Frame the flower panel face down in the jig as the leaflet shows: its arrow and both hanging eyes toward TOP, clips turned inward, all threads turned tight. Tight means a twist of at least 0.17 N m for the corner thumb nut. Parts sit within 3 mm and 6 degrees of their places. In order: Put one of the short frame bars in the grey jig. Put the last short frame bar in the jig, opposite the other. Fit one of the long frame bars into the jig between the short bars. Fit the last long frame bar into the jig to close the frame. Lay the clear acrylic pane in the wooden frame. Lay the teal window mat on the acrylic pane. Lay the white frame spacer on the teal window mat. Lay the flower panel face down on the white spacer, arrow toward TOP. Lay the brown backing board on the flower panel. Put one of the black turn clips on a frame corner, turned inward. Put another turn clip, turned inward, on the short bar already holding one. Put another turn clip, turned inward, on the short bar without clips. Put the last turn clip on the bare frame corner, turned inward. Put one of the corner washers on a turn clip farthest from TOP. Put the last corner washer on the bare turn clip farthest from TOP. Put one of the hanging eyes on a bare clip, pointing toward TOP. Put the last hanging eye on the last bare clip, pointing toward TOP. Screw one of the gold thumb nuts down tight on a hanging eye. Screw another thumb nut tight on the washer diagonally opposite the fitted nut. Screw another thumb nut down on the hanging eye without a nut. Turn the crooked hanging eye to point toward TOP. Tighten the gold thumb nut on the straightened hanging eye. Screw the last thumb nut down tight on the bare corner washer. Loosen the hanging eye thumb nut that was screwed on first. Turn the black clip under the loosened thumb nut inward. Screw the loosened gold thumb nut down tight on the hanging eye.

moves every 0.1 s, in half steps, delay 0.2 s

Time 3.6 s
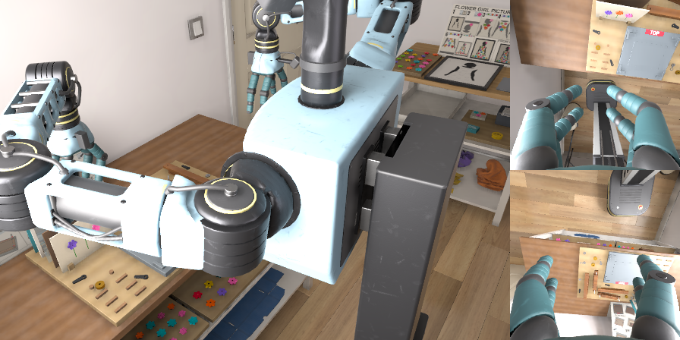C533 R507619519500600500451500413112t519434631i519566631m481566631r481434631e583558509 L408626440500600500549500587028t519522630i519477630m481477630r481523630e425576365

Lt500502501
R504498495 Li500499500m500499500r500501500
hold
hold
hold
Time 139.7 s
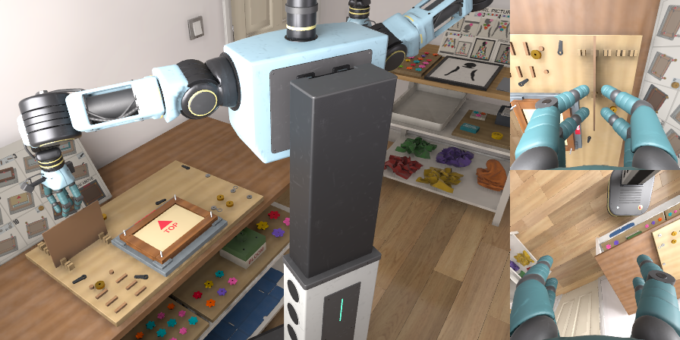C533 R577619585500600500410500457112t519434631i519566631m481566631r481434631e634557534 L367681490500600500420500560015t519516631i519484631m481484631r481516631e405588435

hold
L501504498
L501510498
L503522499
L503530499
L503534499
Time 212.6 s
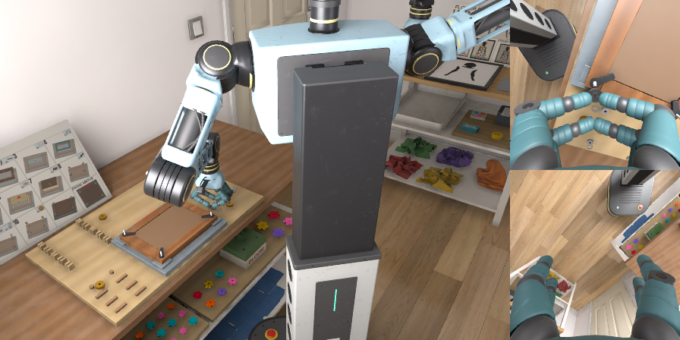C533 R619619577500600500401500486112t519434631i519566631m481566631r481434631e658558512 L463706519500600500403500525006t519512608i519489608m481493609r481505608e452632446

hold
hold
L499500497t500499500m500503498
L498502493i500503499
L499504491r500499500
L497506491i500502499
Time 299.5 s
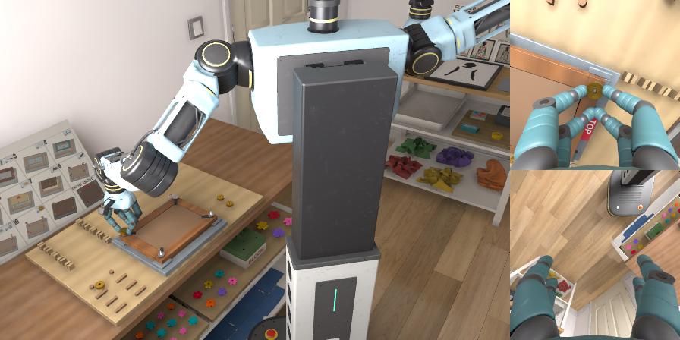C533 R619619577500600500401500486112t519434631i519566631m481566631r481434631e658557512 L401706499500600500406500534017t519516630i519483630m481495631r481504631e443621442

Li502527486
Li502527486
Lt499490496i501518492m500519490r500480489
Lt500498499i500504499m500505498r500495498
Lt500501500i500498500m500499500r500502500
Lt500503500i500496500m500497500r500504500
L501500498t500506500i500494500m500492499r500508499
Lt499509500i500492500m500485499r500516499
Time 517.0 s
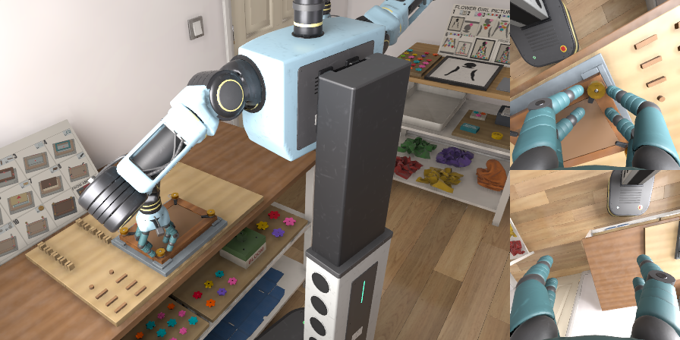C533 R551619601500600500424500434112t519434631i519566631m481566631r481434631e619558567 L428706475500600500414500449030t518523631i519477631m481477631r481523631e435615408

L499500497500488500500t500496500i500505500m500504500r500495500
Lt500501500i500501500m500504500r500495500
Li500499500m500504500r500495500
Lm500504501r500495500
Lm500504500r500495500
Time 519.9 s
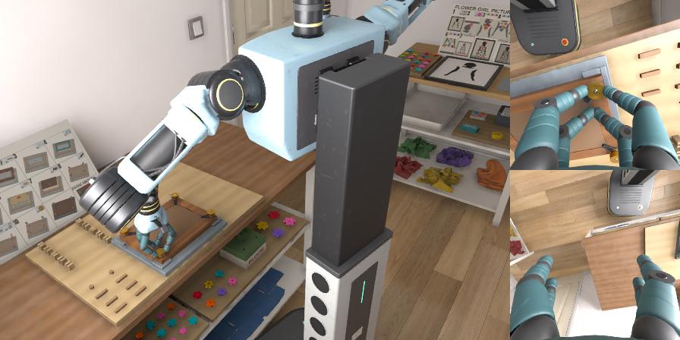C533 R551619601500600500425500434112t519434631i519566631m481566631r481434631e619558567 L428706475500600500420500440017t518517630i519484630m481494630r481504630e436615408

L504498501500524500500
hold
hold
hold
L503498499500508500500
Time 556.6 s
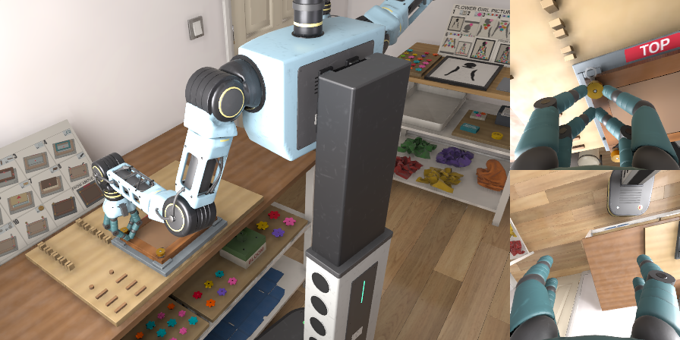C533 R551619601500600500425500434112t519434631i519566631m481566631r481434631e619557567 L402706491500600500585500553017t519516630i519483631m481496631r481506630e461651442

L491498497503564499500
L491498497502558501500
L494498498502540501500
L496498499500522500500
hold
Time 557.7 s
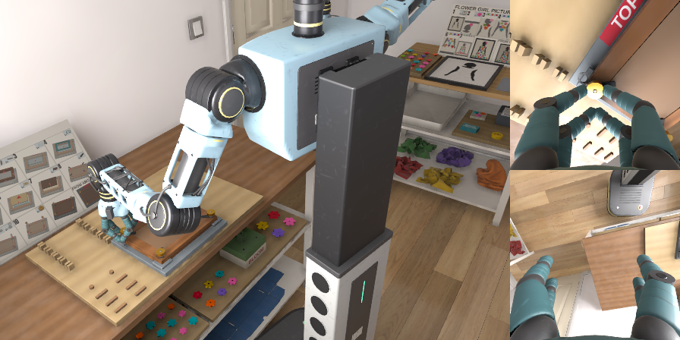C533 R551619601500600500425500434112t519434631i519566631m481566631r481434631e619557567 L399706490500600499600500499017t519516630i519483631m481496631r481506630e453647436

L494498500502538501500
hold
hold
L501498498500504500500
hold
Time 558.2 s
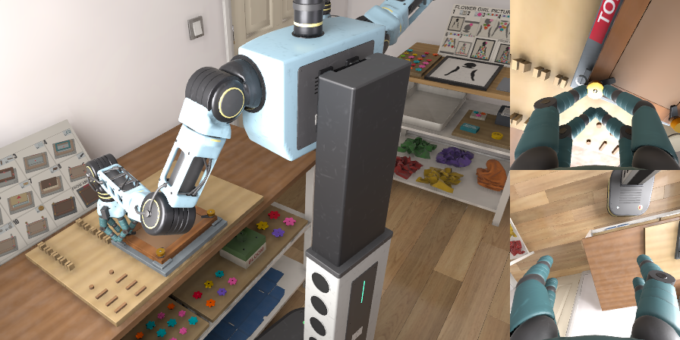C533 R551619601500600500425500434112t519434631i519566631m481566631r481434631e619557567 L398706490500600500597500476017t519517630i519484631m481496631r481506630e451645435

hold
Li501528485
L500498500501510498500i501528485
L498498499501518498500i501528485
L497498501500524500500i501528485
L498498499500526500500i502528485
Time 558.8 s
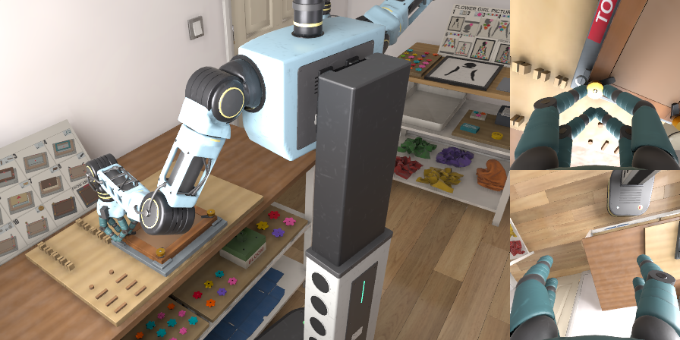C533 R551619601500600500425500434112t519434631i519566631m481566631r481434631e619557567 L398706490500600499596500472017t519517630i519483631m481496631r481506630e450645435

L498498499i502528485
L500498500502510501500i502528485
Li502528485
L501498498i502528485
L501498498500502500500i502528485
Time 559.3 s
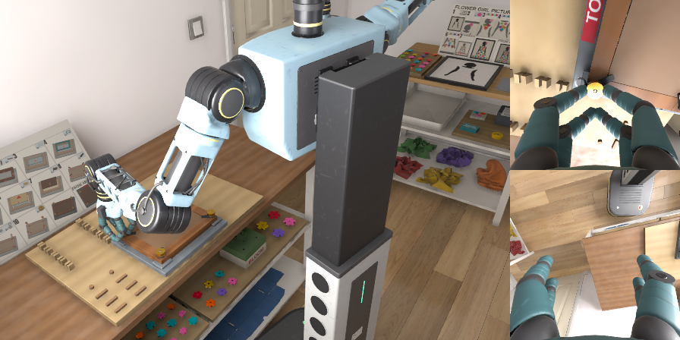C533 R551619601500600500425500434112t519434631i519566631m481566631r481434631e619557567 L398706490500600499592500461017t520517630i519483631m481496631r481506630e449644434

Lt499487495i502522490m500521488r500480489
Lt500495499i501508498m500508497r500493497
Lt500501500i500499500m500499500r500501500
Lt500503500i500497500m500497500r500503500
Lt500505499i500495499m500495499r500505499
Lt499509500i500492500m500483500r500514500
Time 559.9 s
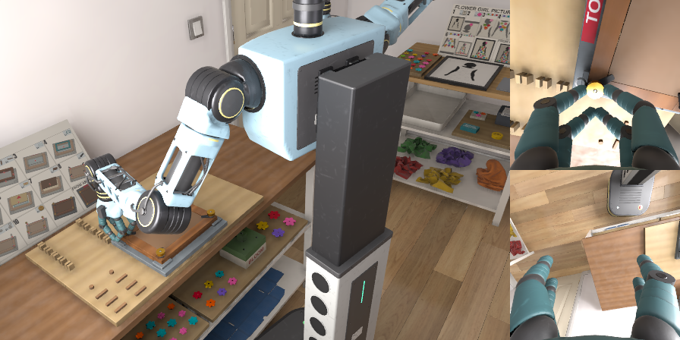C533 R551619601500600500424500434112t519434631i519566631m481566631r481434631e619557567 L398706490500600500592500460021t520518631i519482631m481494632r481508631e449644434

Lt499506500i500494500m500484500
L501500498t499500501i500499500m500488500r500510500
Lr500505500
hold
hold
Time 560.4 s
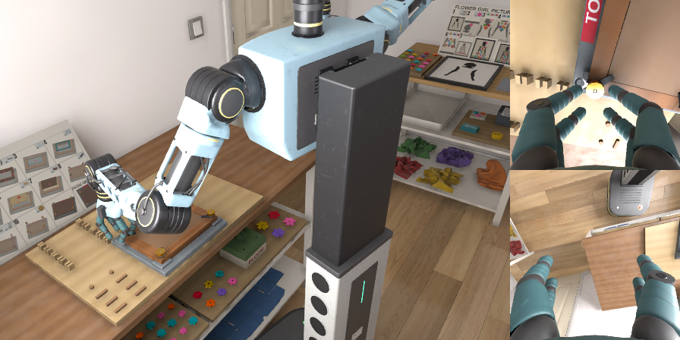C533 R551619601500600500424500434112t519434631i519566631m481566631r481434631e619557567 L398706490500600500592500460033t519525631i519475631m481478631r481521631e449644434

hold
L501492498t500507500i500493500m500492500r500508500
L501484498
L501468498500504500500t500506500
L499452497500510500500
L494436487500520500500e478478478
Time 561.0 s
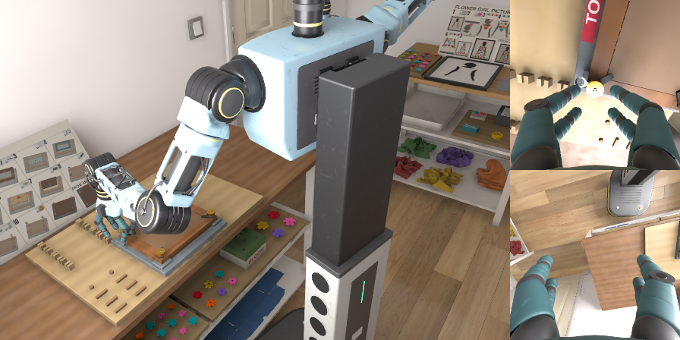C533 R551619601500600500425500434112t519434631i519566631m481566631r481434631e619557567 L398705490500600500592500460041t519529631i519471631m481471631r481528631e449644434

L485428474500530500500
L470430452500540500500
L457436433501546498500
L448446422501546498500
L449458420499542497500
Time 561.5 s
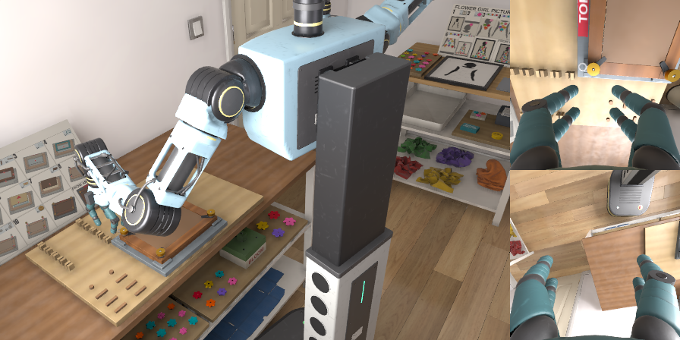C533 R551619601500600500425500434112t519434631i519566631m481566631r481434631e619557567 L394691485499600500582501442044t519530631i519470631m481469631r481530631e445639428

L458470436498532499500
L471480454500520500500
L485488476500510500500
hold
L501498496
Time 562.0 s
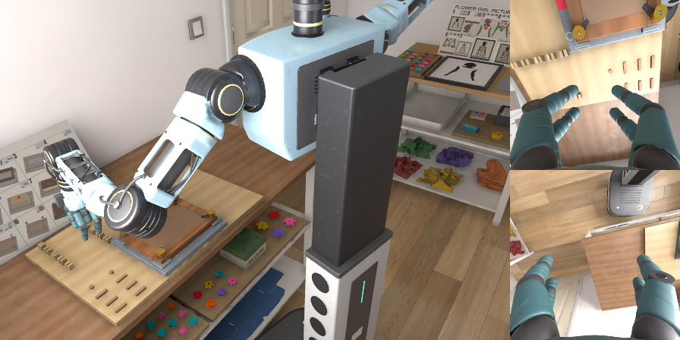C533 R551619601500600500425500434112t519434631i519566631m481566631r481434631e619557567 L385683471500600500564500423044t519530631i519470631m481469631r481530631e440630418

hold
hold
hold
hold
hold
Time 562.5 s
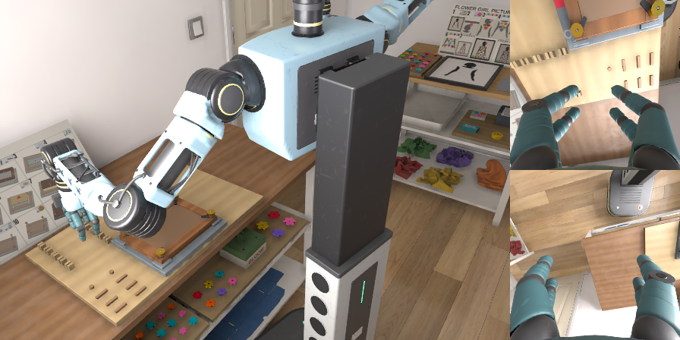C533 R551619601500600500425500434112t519434631i519566631m481566631r481434631e619557567 L385683471500600500564500423044t519530631i519470631m481469631r481530631e440630418

hold
hold
hold
hold
hold
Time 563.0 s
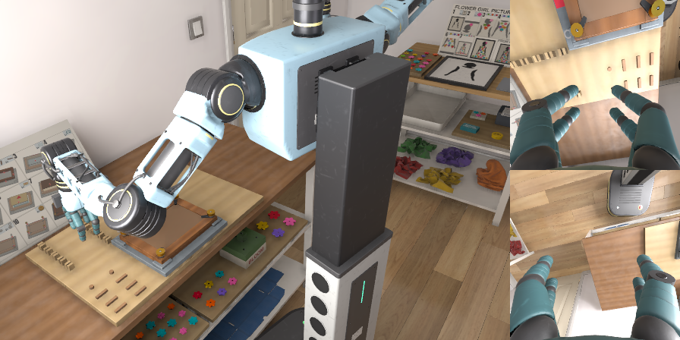C533 R551619601500600500425500434112t519434631i519566631m481566631r481434631e619557567 L385683471500600500564500423044t519530631i519470631m481469631r481530631e440630418

done
